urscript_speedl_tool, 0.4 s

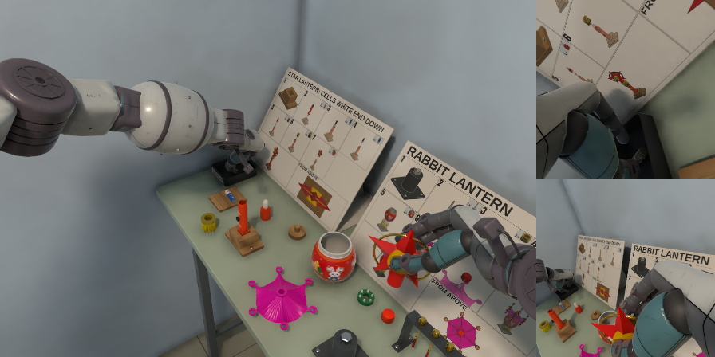R 217 498 458, -63 71 33, 46 0 89, 28, tips 22 32 153, 30 80 155, 6 80 155. L -89 724 1009, -39 85 34, -67 -1 -74, 14, tips 22 -34 153, 23 -83 155, 9 -53 88. Base. Camera 770, 0 61 79, 100 0 0

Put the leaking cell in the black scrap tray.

speedl(in_tool([0.000, 0.000, 0.000, 0.00, 0.00, 0.00]), a=5) # right
rq_move(228) # right
set_thumb([0.000, 0.000, 0.000]) # right
set_index([0.000, 0.000, 0.000]) # right
set_middle([0.000, 0.000, 0.000]) # right
speedl(in_tool([0.000, 0.069, -0.095, 0.05, 0.25, 0.10]), a=5) # left
rq_move(224) # left
set_thumb([0.000, 0.000, 0.000]) # left
set_index([0.000, 0.000, 0.000]) # left
set_middle([0.000, 0.000, 0.009]) # left
set_base([0.000, 0.000, 0.000])
